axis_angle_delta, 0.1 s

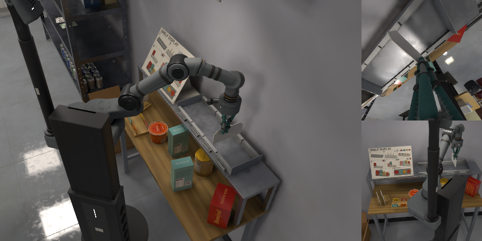R 180 -581 400, -1 1 -100, -73 -68 0, 7. Base. Camera -974 -605 1512, 72 15 -68, 24 -97 4

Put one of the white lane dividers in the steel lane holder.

position: -0.3 -2.4 -1.9; rotation: -0.95 -0.19 -0.24 1.1; gripper: 0.0
base: 0.0 0.0 0.0
